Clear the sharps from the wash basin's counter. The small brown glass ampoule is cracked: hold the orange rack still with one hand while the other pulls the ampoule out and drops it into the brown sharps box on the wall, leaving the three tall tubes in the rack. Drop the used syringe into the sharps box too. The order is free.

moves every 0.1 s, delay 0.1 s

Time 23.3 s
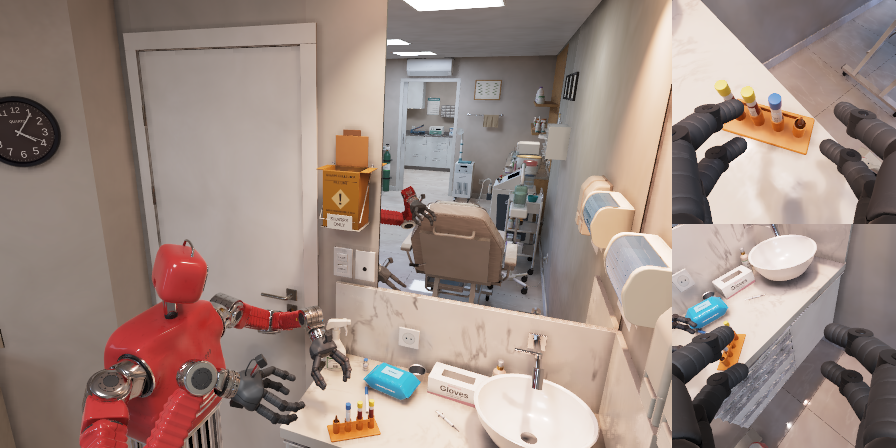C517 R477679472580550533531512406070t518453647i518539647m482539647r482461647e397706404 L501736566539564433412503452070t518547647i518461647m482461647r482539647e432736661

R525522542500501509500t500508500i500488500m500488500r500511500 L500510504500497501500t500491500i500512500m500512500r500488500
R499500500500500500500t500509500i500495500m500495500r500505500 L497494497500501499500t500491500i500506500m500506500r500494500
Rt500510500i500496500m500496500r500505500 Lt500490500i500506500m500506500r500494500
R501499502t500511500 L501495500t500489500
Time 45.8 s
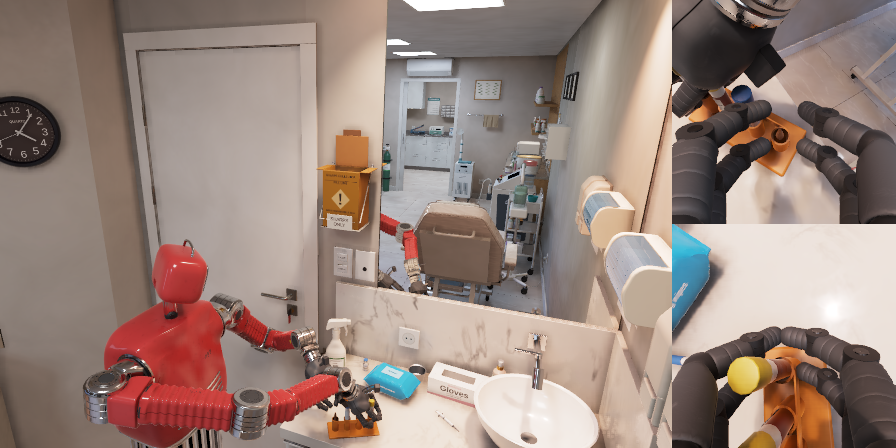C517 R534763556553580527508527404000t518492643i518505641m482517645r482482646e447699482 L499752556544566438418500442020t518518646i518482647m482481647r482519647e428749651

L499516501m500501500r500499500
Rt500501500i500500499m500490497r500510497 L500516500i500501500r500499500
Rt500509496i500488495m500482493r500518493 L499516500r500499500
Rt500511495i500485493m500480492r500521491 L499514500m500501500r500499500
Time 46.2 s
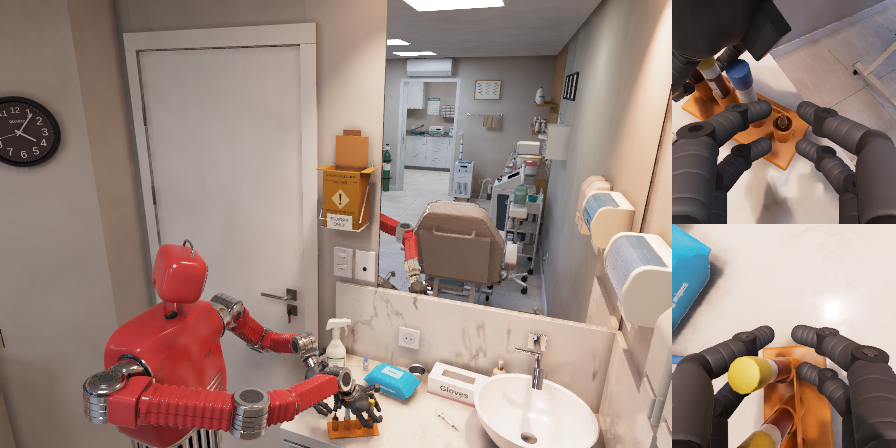C517 R534763556553580527508527404012t518485645i518514645m482518646r482481646e447699482 L499758557544566438418500442019t518517646i518482647m482482647r482518647e423750651

Ri500489495 L499512500r500499500
Rt500501500i500497499m500484494r500517493 L500509500
Rt500494502i500507503m500494498r500507497 L500506500
Rt500492503i500511504m500498499r500503499
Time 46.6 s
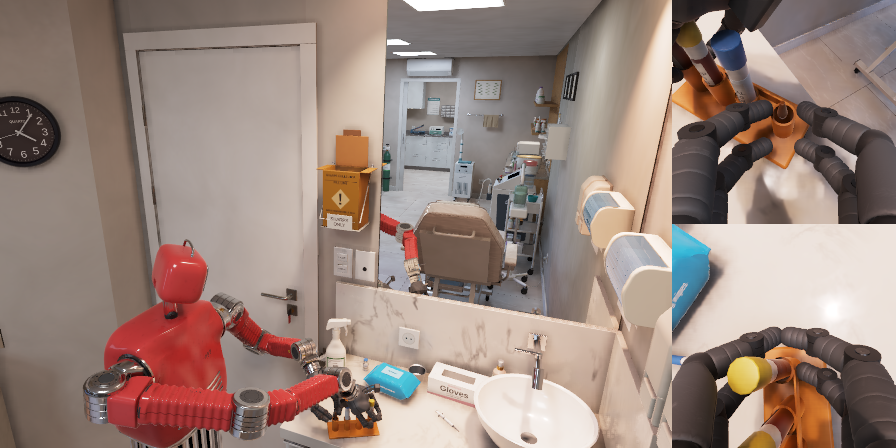C517 R534763556553580527508527404000t518492642i518505641m482517646r482482646e447699482 L499764557544566438418500442018t518517646i518483647m482483647r482517647e420751651

Rt500495502i500507503m500495499r500506498
Rt500503499i500496498m500487495r500514495
Rt500510496i500486494m500480492r500521492
Lt500499500i500502500m500502500r500498500
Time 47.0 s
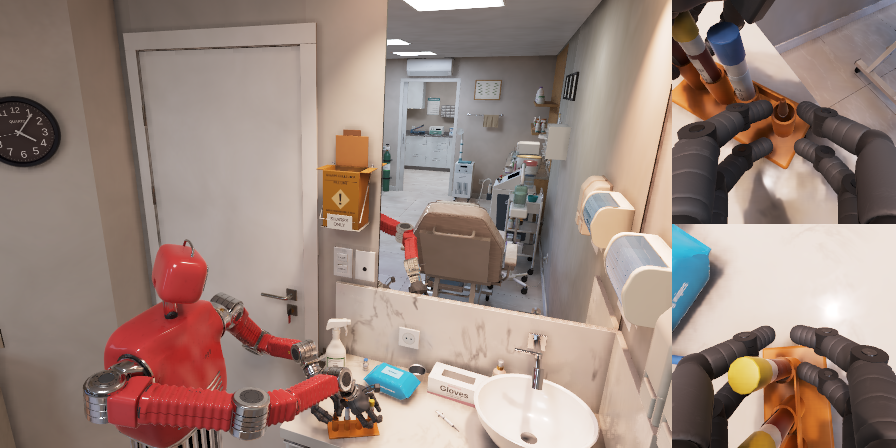C517 R534763556553580527508527404009t518487645i518512644m482518646r482481646e447699482 L499765557544566438418500442018t518517646i518483647m482483647r482517647e420752651

Ri500492497 Lt500496500i500505500m500505500r500495500
Rt500501499i500498499m500484494r500517493 Lt500495500i500505500m500505500r500495500
Rt500495502i500508503m500494499r500507498 Li500506500m500506500r500495500
Rt500492503i500511504m500498500r500503499 Lt500495500i500506500m500506500r500494500
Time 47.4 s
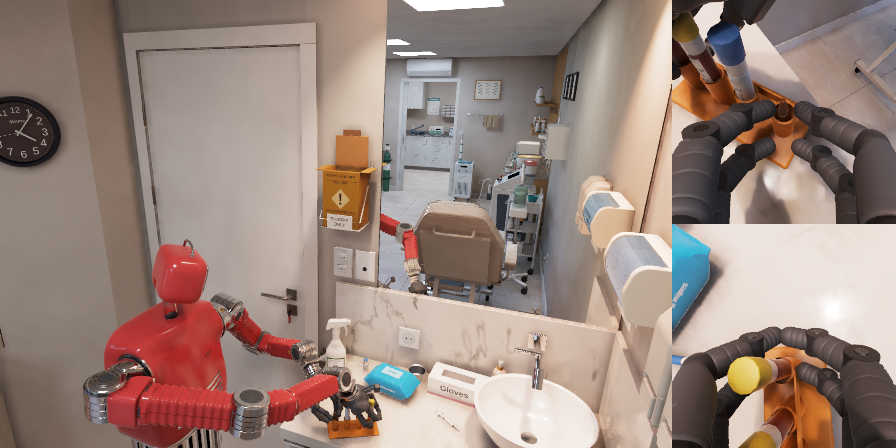C517 R534763556553580527508527404000t518492643i518504641m482518645r482482646e447699482 L499765557544566438418500442012t518514646i518486647m482486647r482514647e420752651

Rt500495502i500508503m500495499r500505498 Lt500496501i500501500m500506500r500494500
Rt500503499i500496498m500486495r500514495 Lt500495500m500506500r500494500
Rt500510496i500486494m500480492r500521492 Lt500495500i500500499m500505500r500495500
Rm500480492 Lt500496498i500509497m500505498r500495498
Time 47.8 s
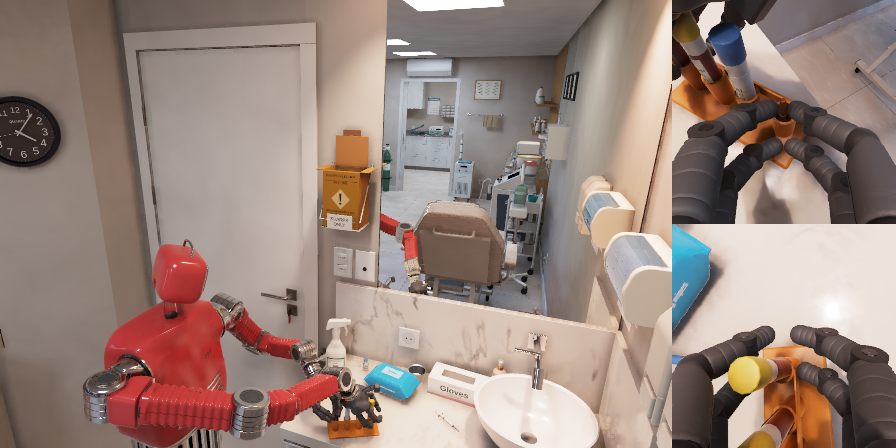C517 R534763556553580527508527404010t518487645i518512644m482518646r482481646e447699482 L499765557544566439418500442006t518510647i518487648m482492647r482508647e420752651

Ri500492497r500520492 Lt500493496i500515494m500511494r500489494
Rt500501499i500498499m500484494r500517493 Lt500489494i500522491m500516491r500484491
Rt500495502i500508503m500494498r500507498 Li500521491
Rt500492503i500511504m500498500r500503499
Rt500495502i500508503m500495499r500505498
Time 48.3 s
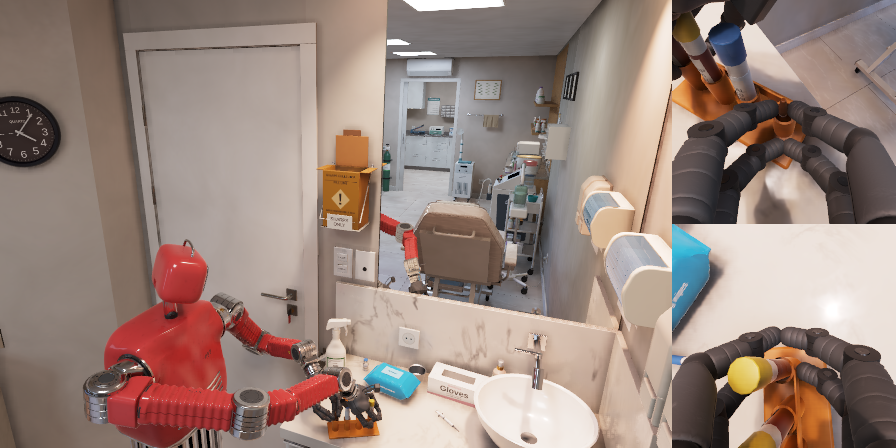C517 R534763556553580527508527404000t518491643i518505641m482518646r482482646e447699482 L499765557544566439418501442006t518510647i518488648m482495646r482506646e420752651

Rt500503499i500496499m500486496r500514495
Rt500510496i500486494m500480492r500521491
Rm500480492 L499497500
L499496500
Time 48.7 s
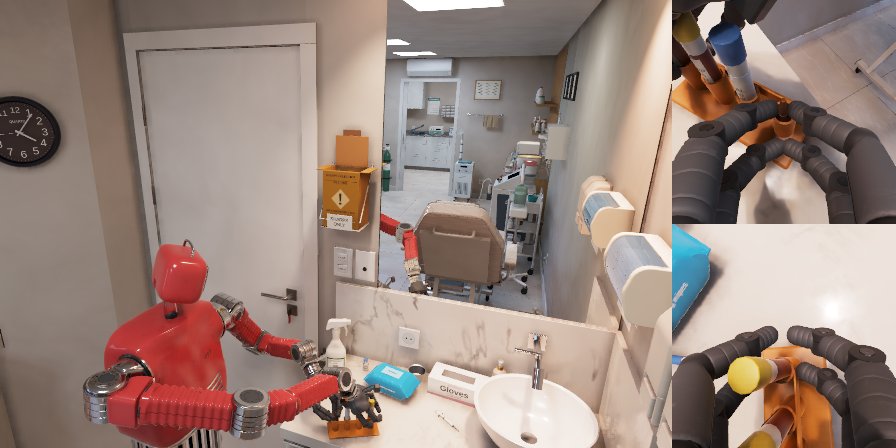C517 R534763556553580527508527404001t518490643i518508643m482518646r482482646e447699482 L499765557544566439418501442006t518510647i518488648m482495646r482506646e420752651

Rt500501499i500498499m500484494r500517493 L499494499
Rt500494502i500508503m500494498r500507498 L499492499
Rt500492503i500511504m500498500r500503499 L499492499
Rt500495502i500508503m500495499r500506498 L500494500
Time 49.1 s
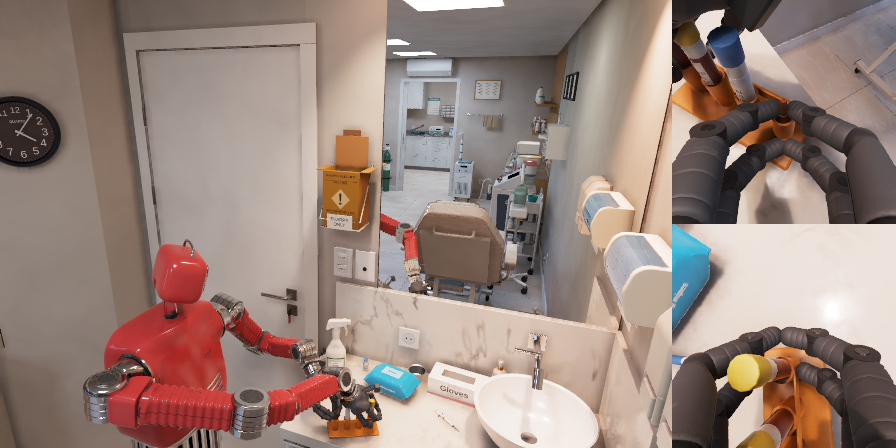C517 R534763556553580527508527404000t518491643i518505642m482517646r482482646e447699482 L499763557544566439418500442001t519508646i518492646m482495646r482506646e421751651

Rt500504499i500496499m500487496r500514495 L500496500t500488494m500515492r500485492
Rt500510496i500486494m500480492r500521492
Rr500521491
hold
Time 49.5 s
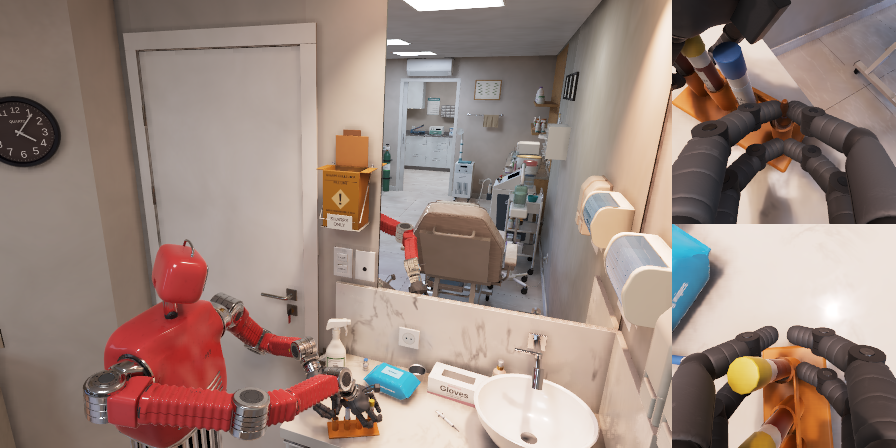C517 R534763556553580527508527404001t518491643i518508643m482517646r482482646e447699482 L499762557544566439418500442000t519508646i518492646m482495646r482505646e422751651

Rt500501500i500499500m500485495r500516494
Rt500494502i500509503m500495498r500506498 L499496501
Rt500492503i500511504m500498500r500503499 L499493501
Rt500495502i500507503m500495499r500506498 L499489500e504500498
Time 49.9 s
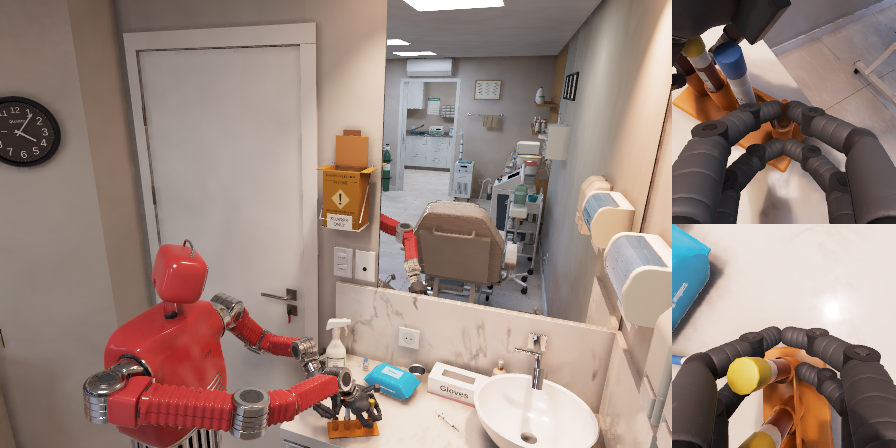C517 R534763556553580527508527404000t518491643i518506642m482517646r482482646e447699482 L499762557544566439418500442000t519508646i518492646m482495646r482505646e422751651

Rt500503499i500496498m500487496r500514495 L500486499
Rt500510495i500485493m500480491r500521491 L500485500
Rm500480492 L500485501
Rt500505497i500492496m500481492 L499486501
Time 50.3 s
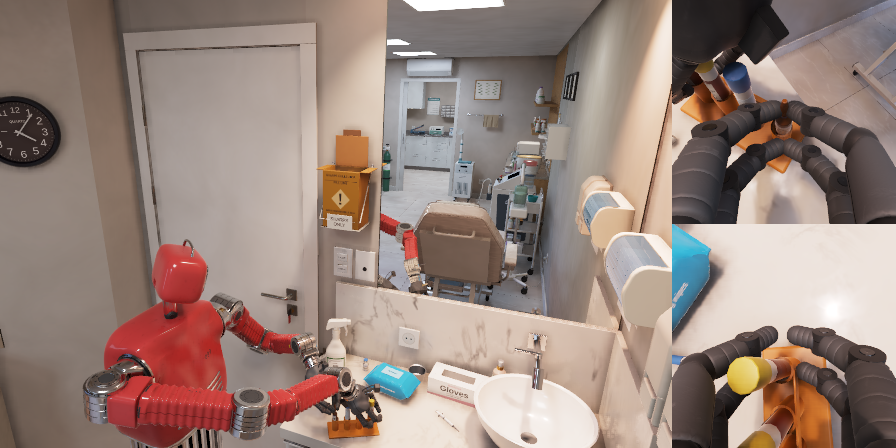C517 R534763556553580527508527404001t518490643i518508642m482517646r482481646e447699482 L499757557544566438418500442000t519508646i518492646m482495646r482505646e425750651

Rt500501500i500498500m500484494r500517493 L499487500
Rt500495503i500508504m500494499r500507498
Rt500492503i500511504m500498499r500503499 L500497500
Rt500495502i500508503m500495499r500506498
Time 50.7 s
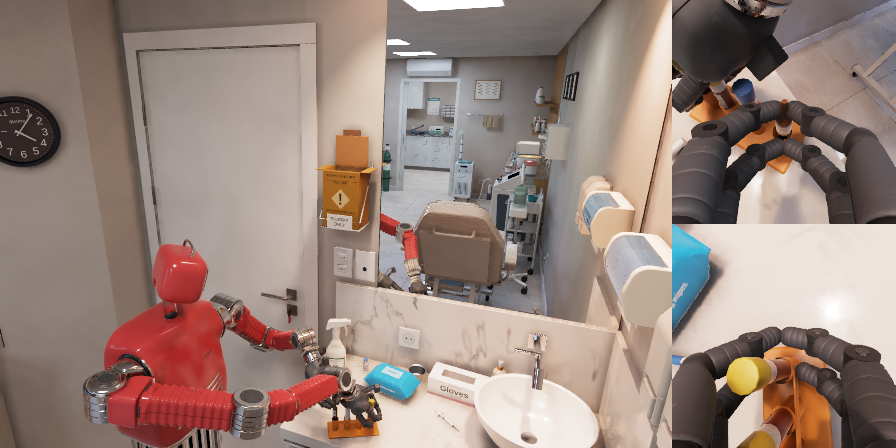C517 R534763556553580527508527404000t518491643i518505642m482517646r482481646e447699482 L499752557544566439418500442000t519508646i518492646m482495646r482505646e427749651

Rt500503499i500496498m500487495r500514495
Rt500510496i500486494m500480492r500521491 L499498501
L498491508
Ri500492496 L498482516499500500500
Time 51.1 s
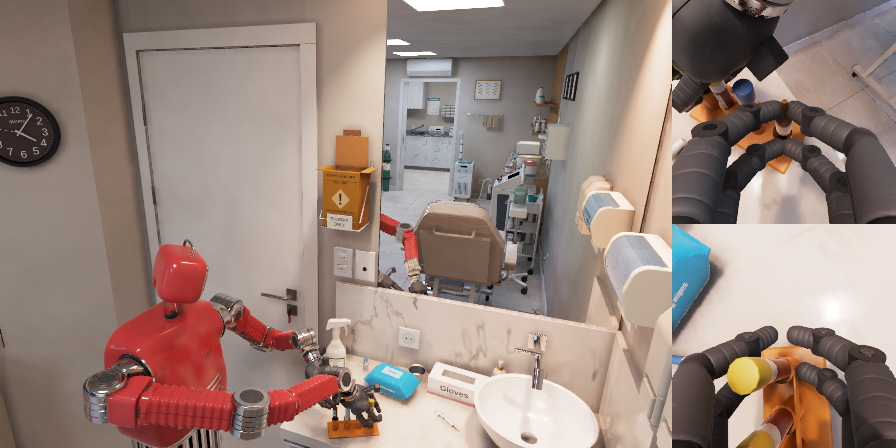C517 R534763556553580527508527404001t518490644i518507642m482517646r482482646e447699482 L499752557544566438418500442000t519508646i518492646m482495646r482505646e428749651

Rt500499500i500499500m500487495r500515494 L501477524497499499500e488491513
Rt500491502i500511503m500498499r500504498 L504477528493499497500e479496510
Rt500484504i500519506m500506501r500495501 L510474534488498495500e470502507
Rt500485504i500519505m500508501r500493501 L515471538485496494500e469507500
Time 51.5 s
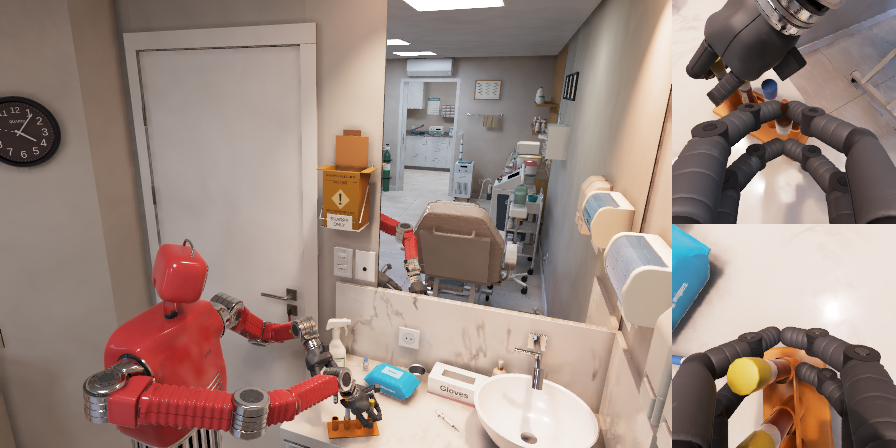C517 R534763556553580527508527404000t518490643i518506642m482518646r482481646e447699482 L500744566545562436419499442000t519508646i518492646m482495646r482505646e422746656

Ri500513503m500508501r500493501 L519464535484495492500
L521458527484494490500
Rt500499500m500501500r500499500 L521453518486493489500
R500499500 L520451510488493489500
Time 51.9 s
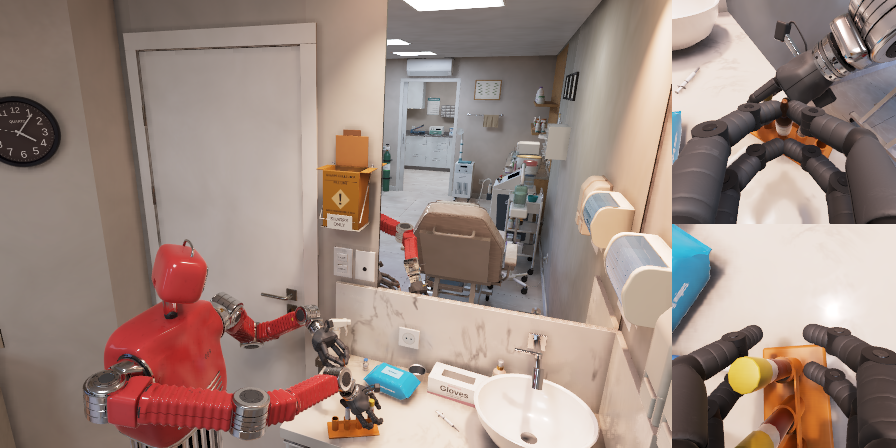C517 R534763556553580527508527404033t518475647i518524647m482526646r482475647e447699482 L508728580556540427422494437000t519508646i518492646m482495646r482505646e414749655

L519448504489492489500
L518447501490492489500
L516446498491492489500
L514447497492491490500
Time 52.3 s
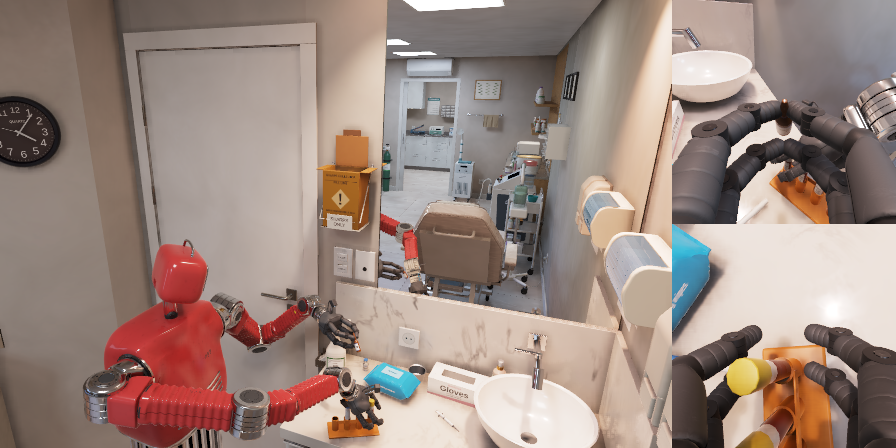C517 R534763556553580527508527404033t518475647i518525647m482525646r482475647e447699482 L517706583568518429429494430000t519508646i518492646m482495646r482505646e422750652

L513445496493491490500
R499498500 L511446496494491491500
R498492499 L508444497494491491500e539488491
R496485499 L506444498494491491500e540484490
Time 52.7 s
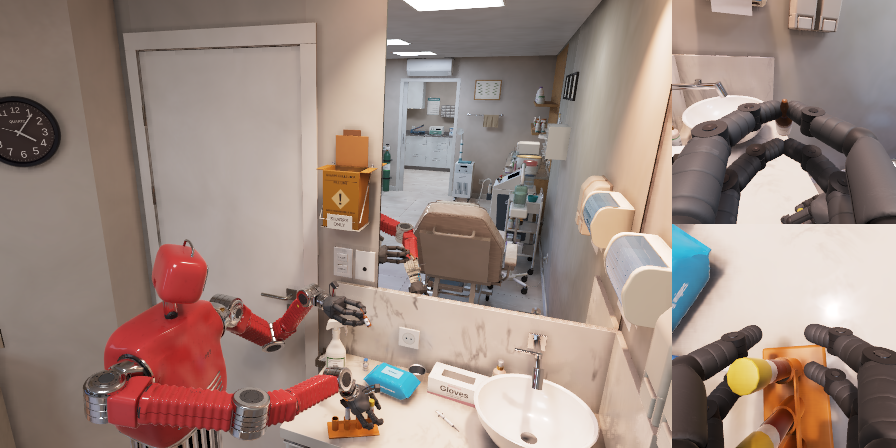C517 R534763556553580527508527404033t518475647i518525647m482525646r482475647e447699482 L523683581578501438438496422000t519508646i518492646m482495646r482505646e437746650

R494479500 L504444499495491492500e539478493
R493474501 L502443501496490493500e539471495
R492469502 L499444503496490493500e536467497
R492465502 L496443505496490494500e534462500
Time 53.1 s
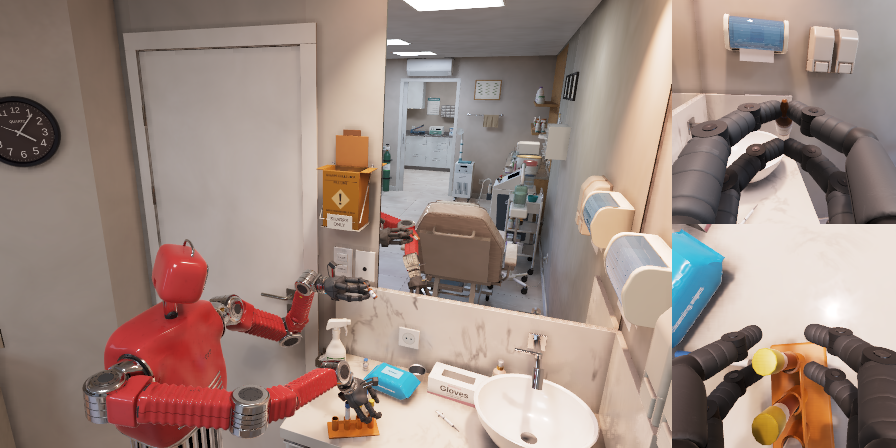C517 R532755556554580527508527404033t518475647i518525647m482525646r482475647e447694479 L526658581585487449449497414000t519508646i518492646m482495646r482505646e455736647

R492462500 L494445508497491495500e529457503
R493457497 L491444512497491496500e524453505
R494459490499500499500 L487446514498492497500e519452506
R496462482497500498500 L484448516498492497500
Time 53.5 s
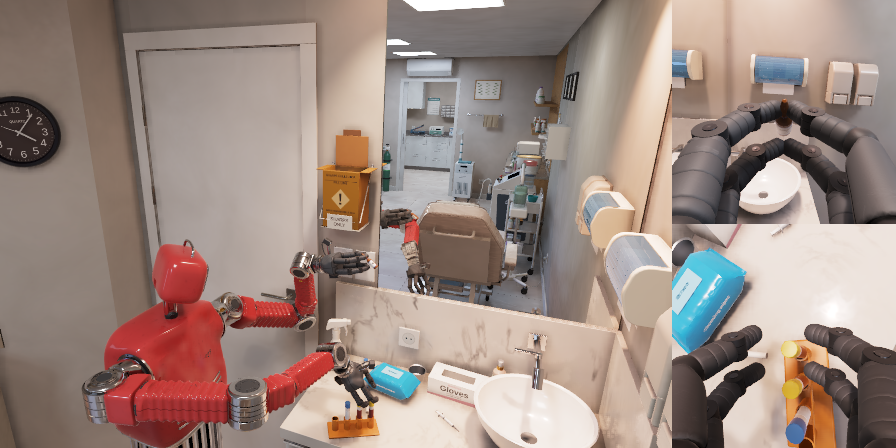C517 R529739556554580527508527404034t518475647i518525647m482525646r482475647e447684475 L524634585590479463461495408000t519508646i518492646m482495646r482505646e468717648

R498467473496500497500 L483449518499492498500
R499472466495500495500 L481451519499493498500
R500475462495500495500 L478452521499493499500e506456501
R501477462495500495500 L477455522500494500500e506459497
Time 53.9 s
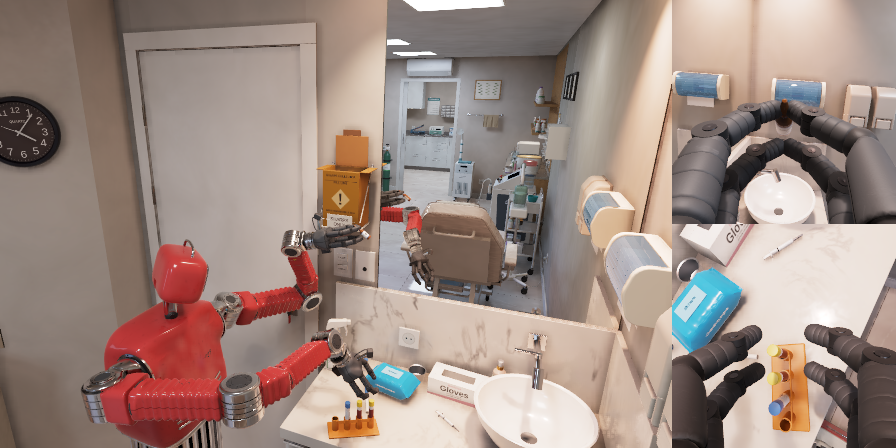C517 R528725544558578523509521403034t518475647i518525647m482525646r482475647e446675465 L517613593593475474472495404000t519508646i518492646m482495646r482505646e472696650

R501479464495500495500 L476456524500495500500e504460496
R501480466494500495500 L474456526500495501500e502459493
R500483472495500496500 L472457526500495501500e500457493
R500486479497500497500 L471457527501495501500e497455492
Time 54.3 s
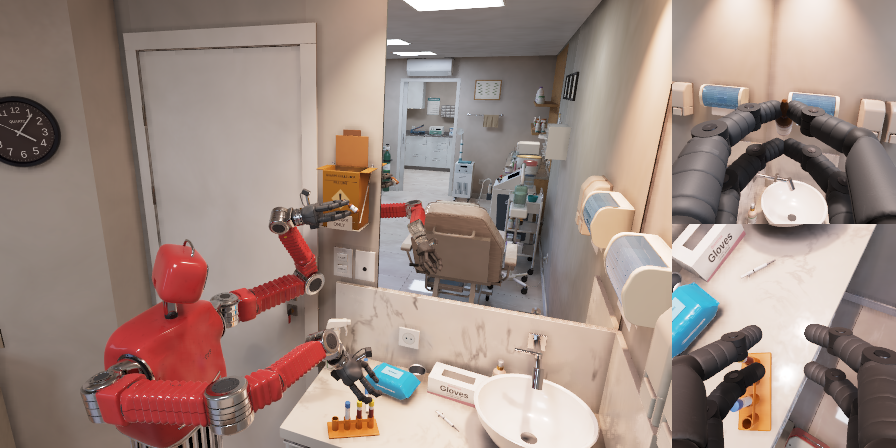C517 R529716528564575517511513401034t518475647i518525647m482525646r482475647e442669454 L508594603596476482480494402000t519508646i518492646m482495646r482505646e474678648

R499493489 L470458528502495502500e496455490
R500496496 L469459528502495502500
L468460527502496502500
L468460527502496503500
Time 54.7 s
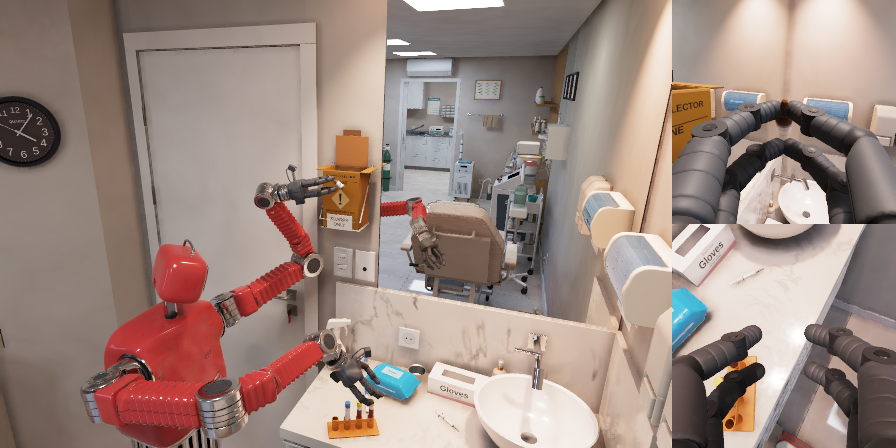C517 R529713522565574515511510401034t518475647i518525647m482525646r482475647e440667449 L496577615597480489488496401000t519508646i518492646m482495646r482505646e472659645

L470463526502497503500e477460499
L473467522502497502500e471468508
L478474519501497501500e472476511
L483481515501498501500e477484509
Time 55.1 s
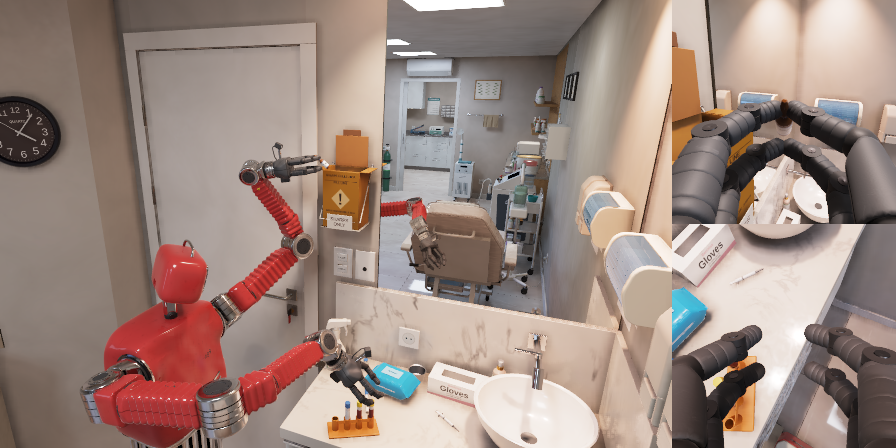C517 R529713522565574515511510401034t518475647i518525647m482525646r482475647e440667449 L483561626599485493492499400000t519508646i518492646m482495646r482505646e463641644

L491489508e487492505
L497495502e495497502
L500498500i501516493
hold
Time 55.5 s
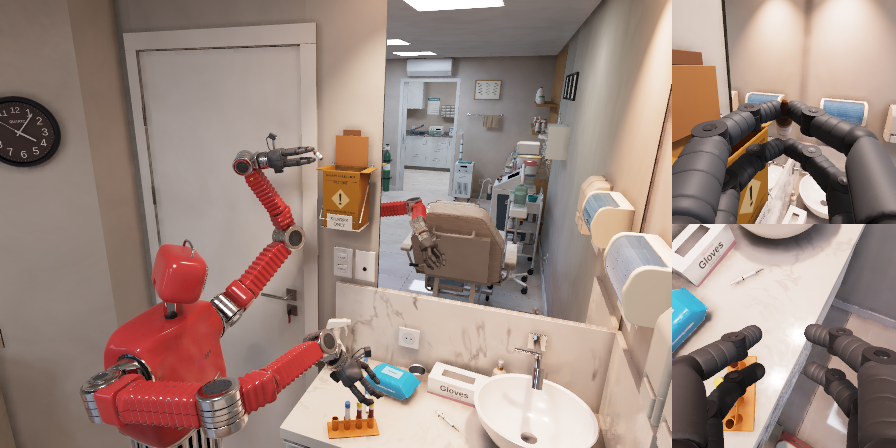C517 R529713522565574515511510401034t518475647i518525647m482525646r482475647e440667449 L479556630599487494494500400000t519508646i518492646m482495646r482505646e456636647

hold
hold
L507498508500498504500
L516498517500496508500
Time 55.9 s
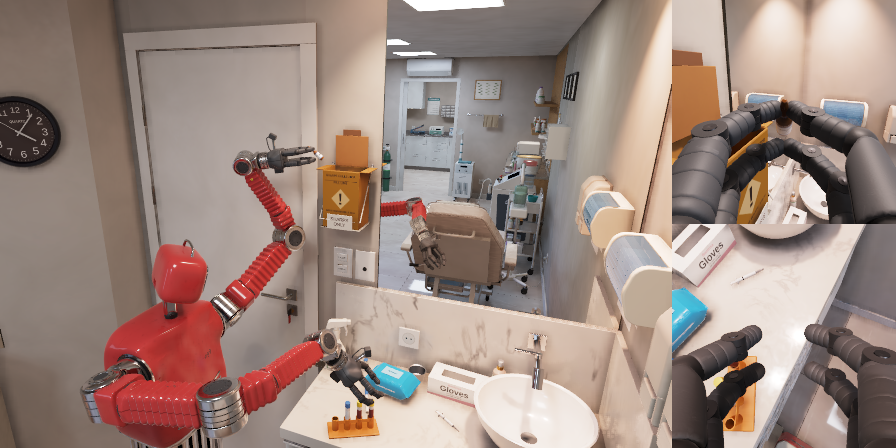C517 R529713522565574515511510401034t518475647i518525647m482525646r482475647e440667449 L479556630599486494494500400000t519508646i518492647m482495646r482505646e456637647

L523498524500496510500
L528498528500496510500
L530498530500496509500
L529499530500496508500
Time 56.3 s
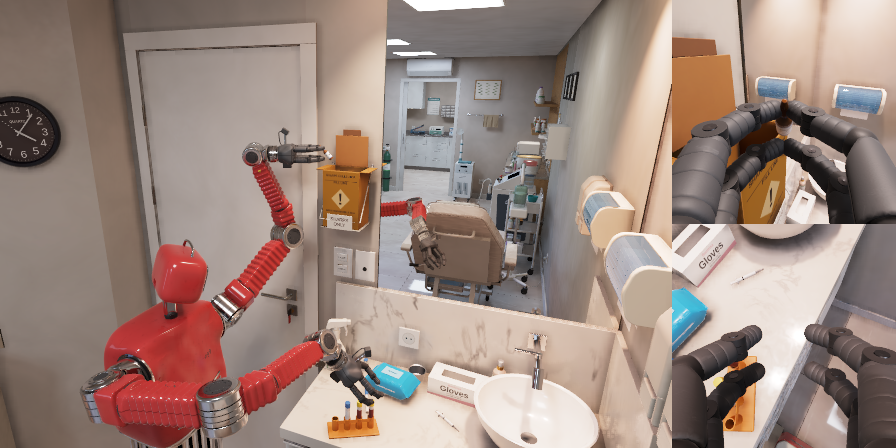C517 R529713522565574515511510401034t518475647i518525647m482525646r482475647e440667449 L489556640600500500500500400000t519508646i518492647m482495646r482505646e454634646

L526501527500497506500
L521503522500497504500
L516504517
L510504511
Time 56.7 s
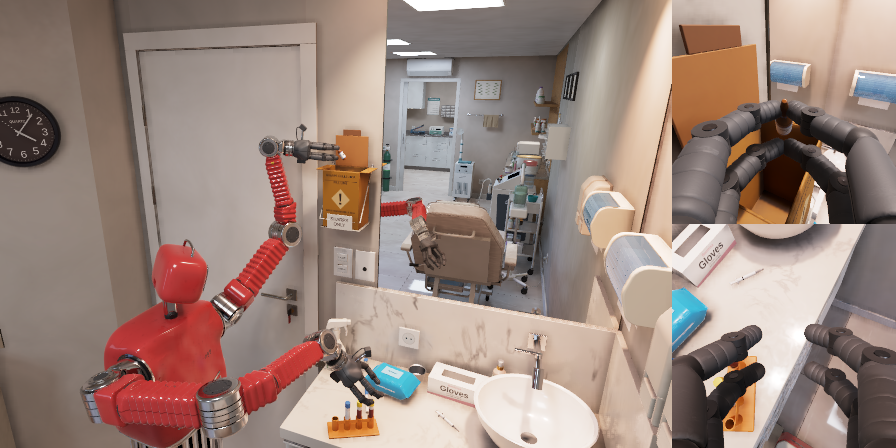C517 R529713522565574515511510401034t518475647i518525647m482525646r482475647e440667449 L501557651599510504504500400000t519508646i518492647m482495646r482505646e453632646

L505502506
hold
hold
L498498500
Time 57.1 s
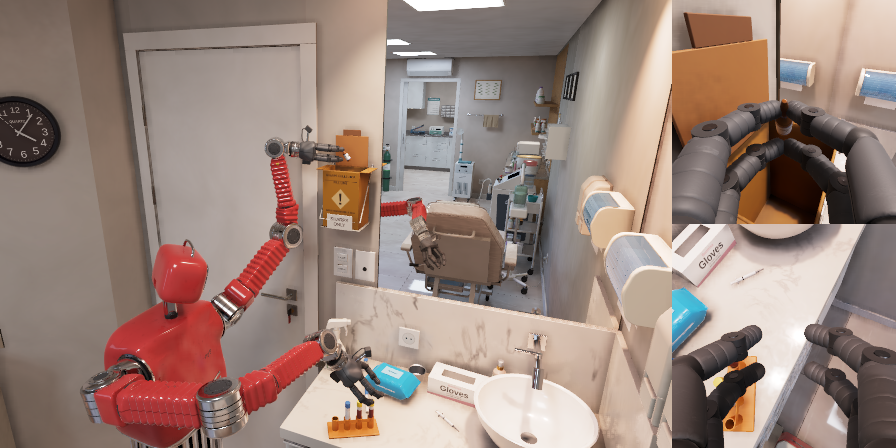C517 R529713522565574515511510401034t518475647i518525647m482525646r482475647e440667449 L504559654599510505505500400000t519508646i518492647m482495646r482505646e453634647

hold
hold
hold
L498499500
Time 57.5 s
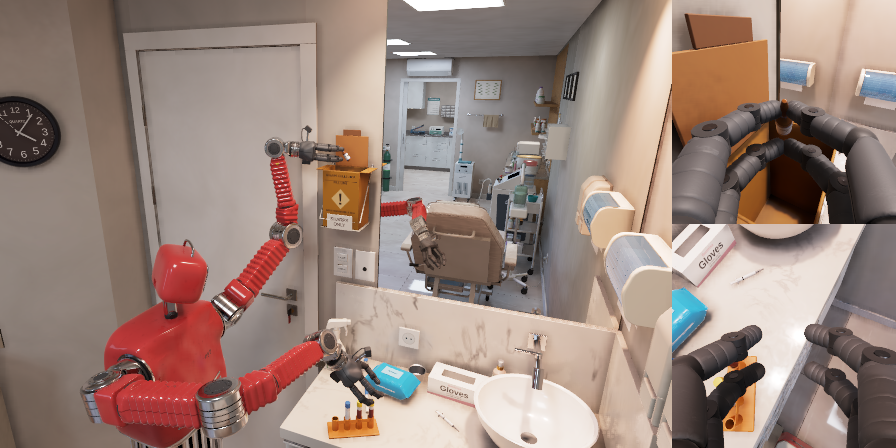C517 R529713522565574515511510401034t518475647i518525647m482525646r482475647e440667449 L504559654599510505505500400000t519508646i518492647m482495646r482505646e453634647

hold
hold
hold
Lt500494498i500508497m500508497r500492497
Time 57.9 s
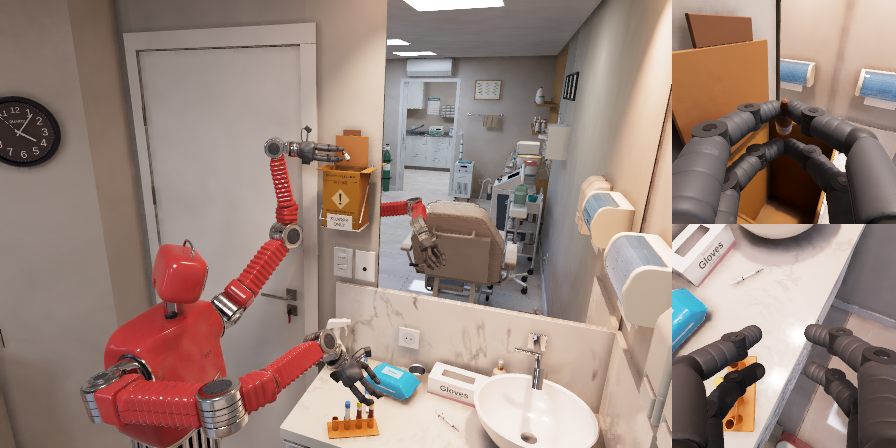C517 R529713522565574515511510401034t518475647i518525647m482525646r482475647e440667449 L504559654599510505505500400000t519508646i518492647m482495646r482505646e453634647

Lt500499500i500501500m500501500r500499500
Lt500501500i500499500m500499500r500501500
hold
Lt500501499i500499499m500499499r500501499
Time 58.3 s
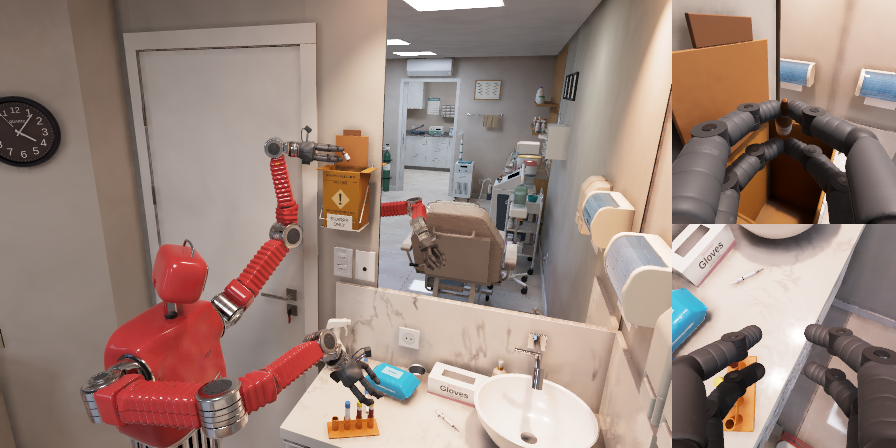C517 R529713522565574515511510401034t518475647i518525647m482525646r482475647e440667449 L504559654599510505505500400003t519509647i518490647m482493647r482507647e453634647

hold
Lt500505500i500495500m500495500r500505500
Lt500508500i500492500m500490500r500510500
Lt500509500i500491500m500488500r500511500
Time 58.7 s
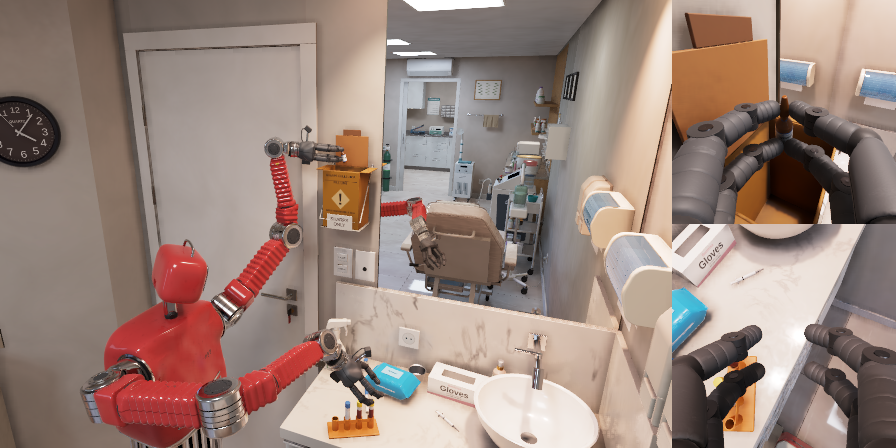C517 R529713522565574515511510401034t518475647i518525647m482525646r482475647e440667449 L504559654599510505505500400006t519511646i518489646m482492646r482508646e453634647

hold
hold
hold
hold
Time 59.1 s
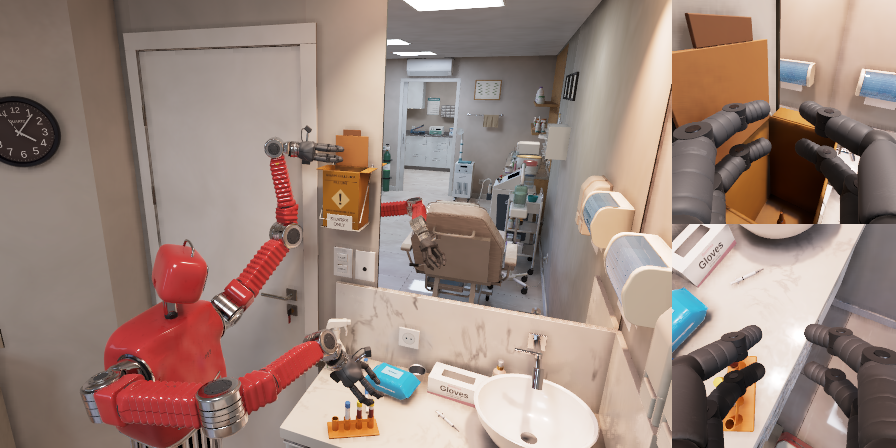C517 R529713522565574515511510401034t518475647i518525647m482525646r482475647e440667449 L504559654599510505505500400023t519520646i518480646m482481646r482519646e453634647

hold
L492495494
L484492486
L477491476500499500500
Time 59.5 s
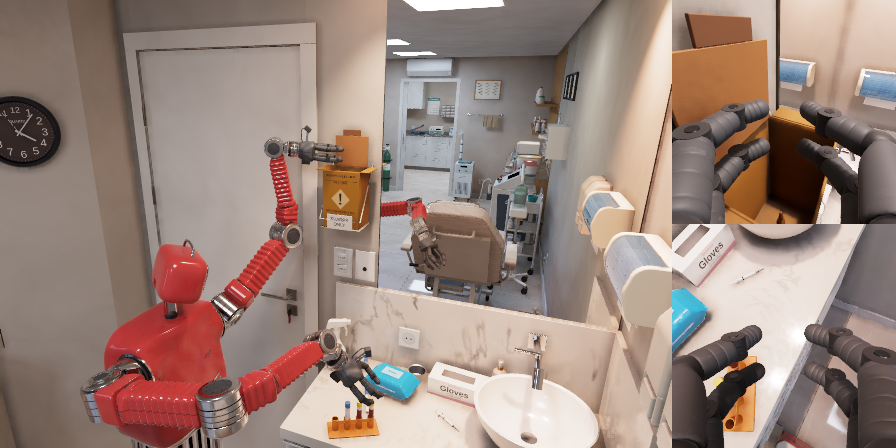C517 R529713522565574515511510401034t518475647i518525647m482525646r482475647e440667449 L503558653599510505505500400024t519520646i518480646m482480646r482519646e453633646

L474493469499498500500
L476501462499498499500
L480510457499498498500e503504502
L488521457498498498500e501512511
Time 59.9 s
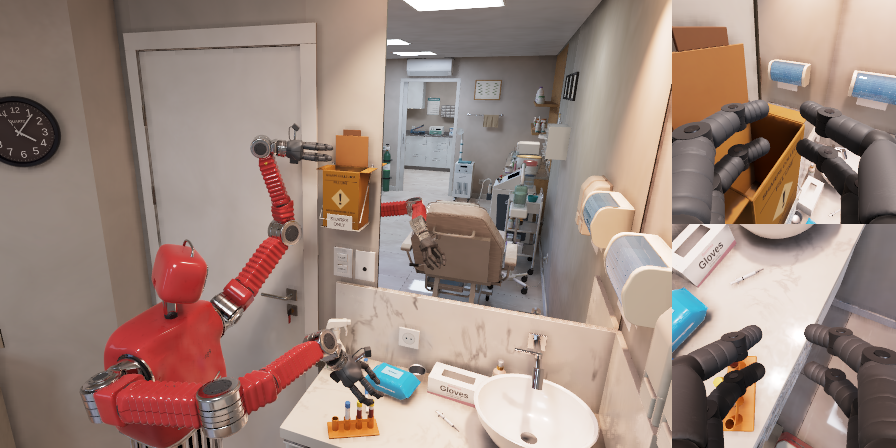C517 R529713522565574515511510401034t518475647i518525647m482525646r482475647e440667449 L493557640599509507507499400024t519520646i518480646m482480646r482519646e453630643

L496530459498498498500e502516515
L504535461498499499500e506519513
L510537464498500499500e509519509
L514539465498501500500e510520507
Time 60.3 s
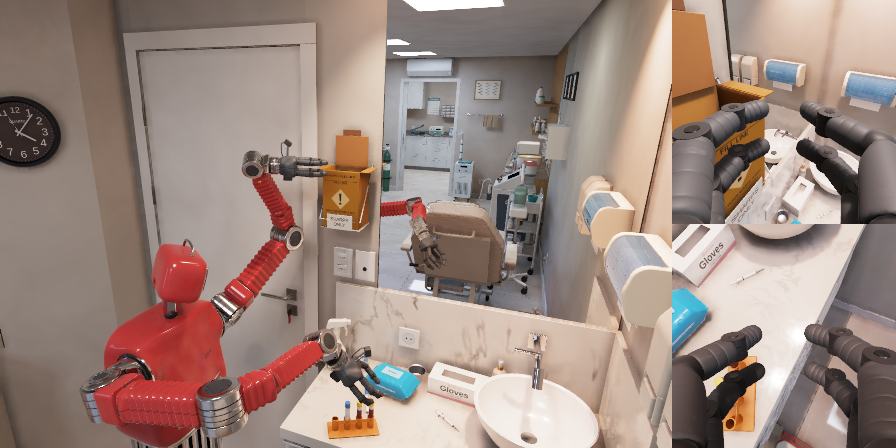C517 R529712522565574515511510401034t518475647i518525647m482525646r482475647e440667449 L490568622599506511511496401024t519520646i518480646m482480646r482519646e455636648

L517539469498501501500e508519507
L519539471498501501500e505517508
L520538472498501501500e503515508
L521538473498501502500
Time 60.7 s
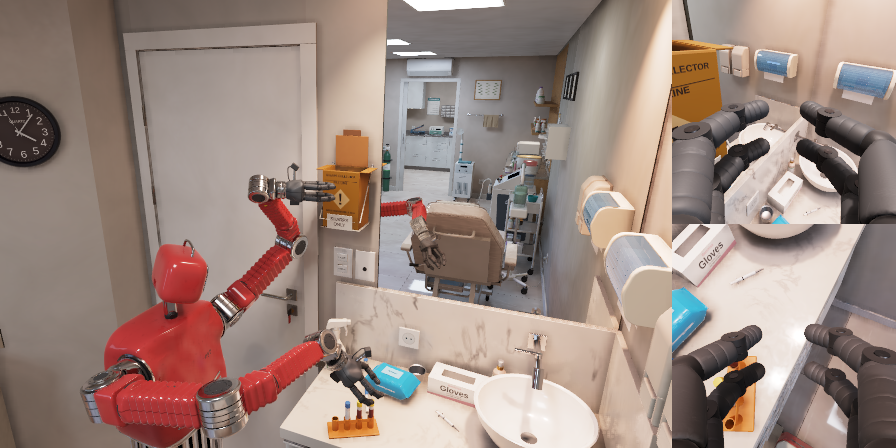C517 R529713522565574515511510401034t518475647i518525647m482525646r482475647e440667449 L498586608599505510511494401024t519520646i518480646m482480646r482519646e458645652

L522537474499502502500
L525538474499503503500
L526537475498503503500
L526536477499502504500
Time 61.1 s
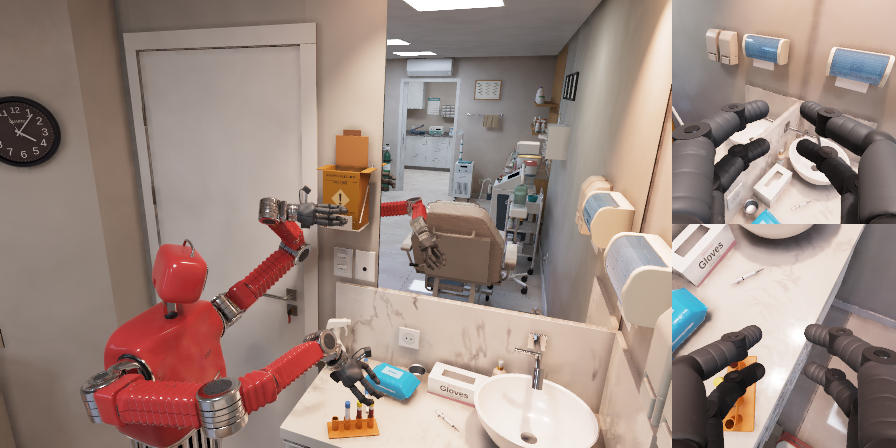C517 R529713522565574515511510401034t518475647i518525647m482525646r482475647e440667449 L508603596599508508509492401024t519520646i518480646m482480646r482519646e462651652

L526537477499503504500
L527537477499503504500
L528536478499503505500e508511497
L529536478499504505500e507510497
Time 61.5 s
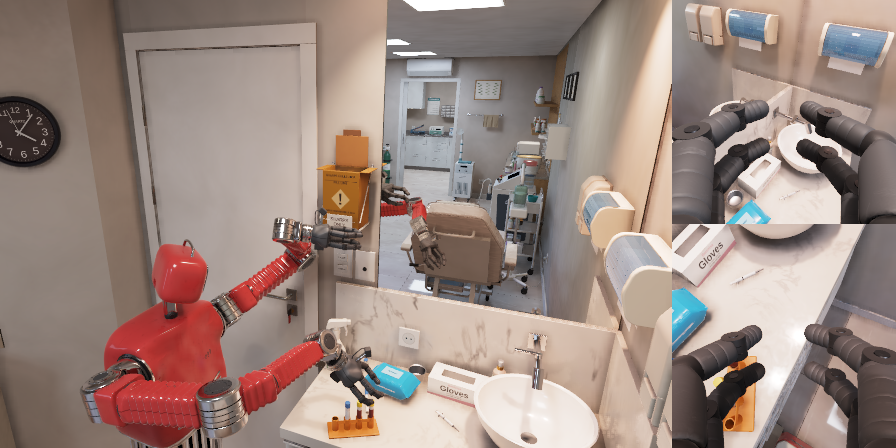C517 R529713522565574515511510401034t518475647i518525647m482525646r482475647e440667449 L520620585599514504506490401024t519520646i518480646m482480646r482519646e466657651

L529535479499505506500
L530535481500505506500
L531536481500505507500
L531536481500505507500
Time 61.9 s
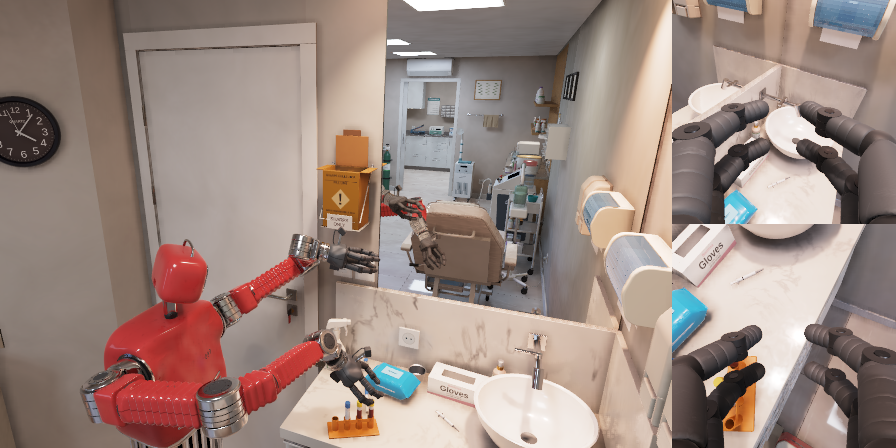C517 R529713522565574515511510401034t518475647i518525647m482525646r482475647e440667449 L533637576597523498500490401024t519520646i518480646m482480646r482519646e470662649

L531536482501506507500
L532535484501507507500
L533536484501507508500
L532537485501507508500
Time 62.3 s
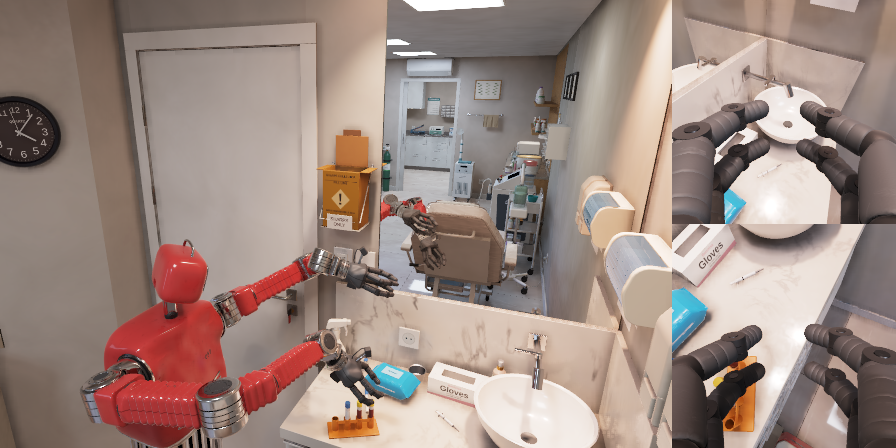C517 R529713522565574515511510401034t518475647i518525647m482525646r482475647e440667449 L547653568594533490493491401024t519520646i518480646m482480646r482519646e474667646

L532537487502508508500
L532537489502509508500
L533537491503509509500
L532538493503510509500
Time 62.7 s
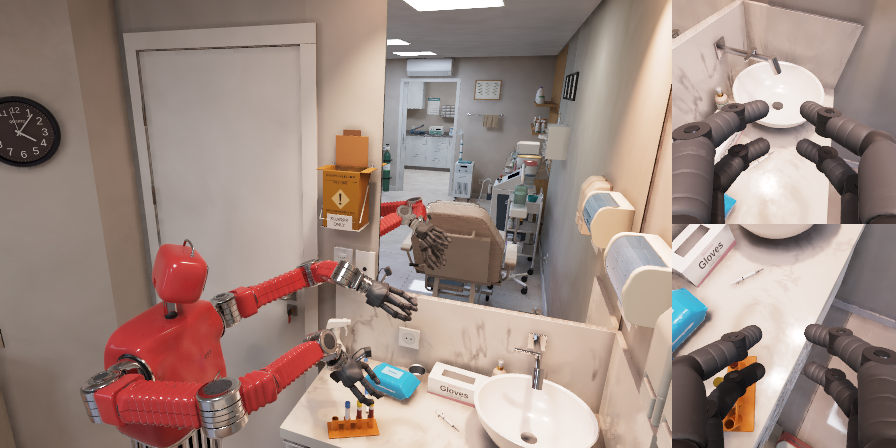C517 R529713522565574515511510401034t518475647i518525647m482525646r482475647e440667449 L562671561587546481483492402024t519520646i518480646m482480646r482519646e478672642

L531539494504511508500
L531541498504511508500
L529540500504511507500
L527543503504511507500
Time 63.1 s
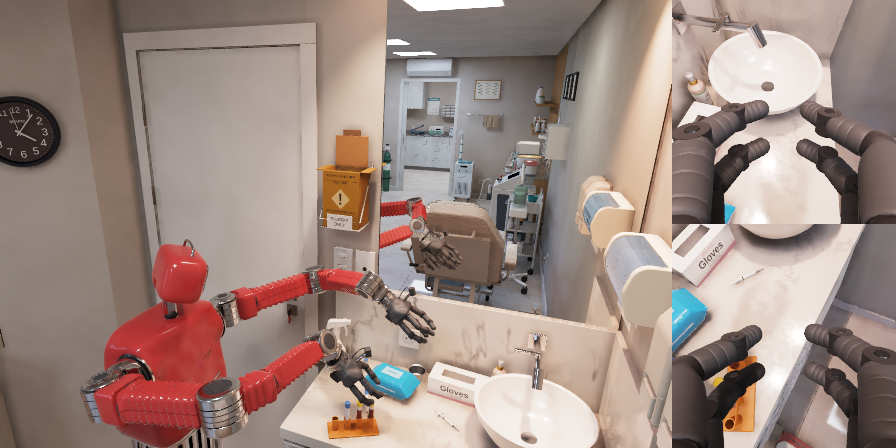C517 R529713522565574515511510401034t518475647i518525647m482525646r482475647e440667449 L576689558576558472469494405024t519520646i518480646m482480646r482519646e482677637

L524543506504512506500
L522546509505512505500
L520547511504511504500
L516547512503509502500
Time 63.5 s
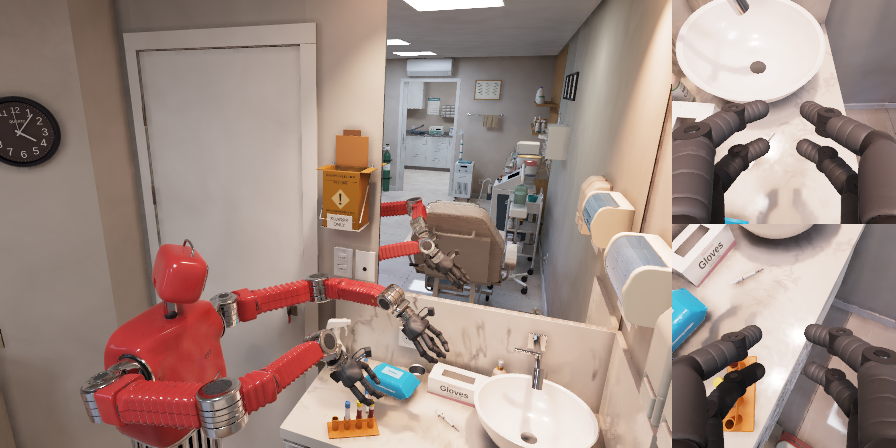C517 R529713522565574515511510401034t518475647i518525647m482525646r482475647e440667449 L587709560565567464454497412024t519520646i518480646m482480646r482519646e485683632

L513547512503508501500
L510548511502507501500
L508548509501506500500e503518492
L506545506501504500500
